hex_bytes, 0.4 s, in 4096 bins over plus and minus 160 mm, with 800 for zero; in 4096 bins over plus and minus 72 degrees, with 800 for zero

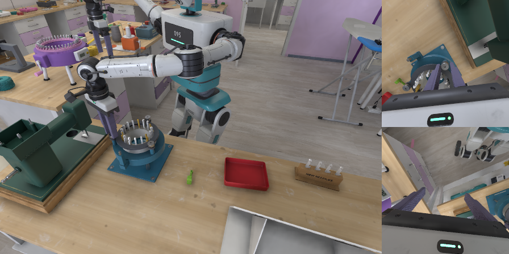R -447 382 1062, 0 100 0, 66 0 -75, 128. L -301 517 583, 0 100 1, -78 0 63, 30. Base. Camera 685, 1 64 77, 100 -2 0

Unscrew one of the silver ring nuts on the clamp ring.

80080080080080080000080380084C7FC803806FF6800800800
